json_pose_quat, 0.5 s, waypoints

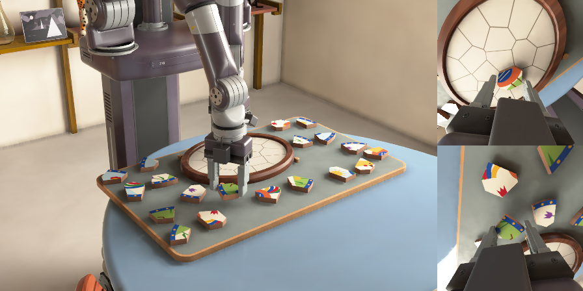R 511 -152 55, 0 0 -100, -88 -48 0, 59. L 322 -7 62, 1 0 -100, -87 -50 0, 59. Base. Camera 1406 -833 688, -73 53 -43, 59 81 0
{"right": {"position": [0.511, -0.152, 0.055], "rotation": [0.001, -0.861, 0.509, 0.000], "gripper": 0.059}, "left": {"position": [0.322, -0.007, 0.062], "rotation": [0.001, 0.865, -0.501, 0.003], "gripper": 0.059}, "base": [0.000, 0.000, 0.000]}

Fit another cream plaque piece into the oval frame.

{"right": {"position": [0.373, -0.084, 0.076], "rotation": [0.002, -0.672, 0.741, 0.002], "gripper": 0.050}, "left": {"position": [0.289, 0.136, 0.075], "rotation": [0.000, 0.724, -0.690, 0.000]}}
